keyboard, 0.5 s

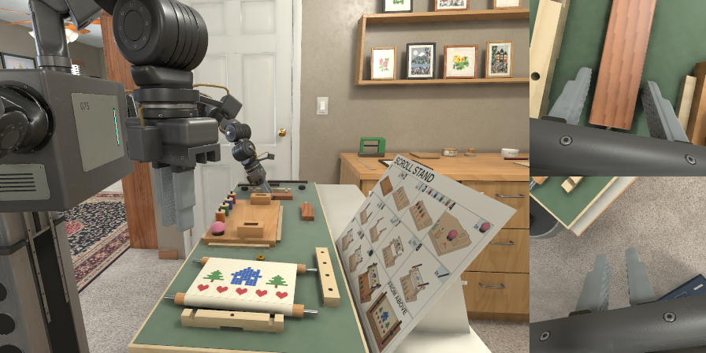R -110 135 337, -1 100 0, 82 0 -57, 18. L 17 364 1148, 50 87 -5, -9 0 -100, 53. Base. Camera 399, 0 24 97, 100 1 0

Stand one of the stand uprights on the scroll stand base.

L> f1 x40
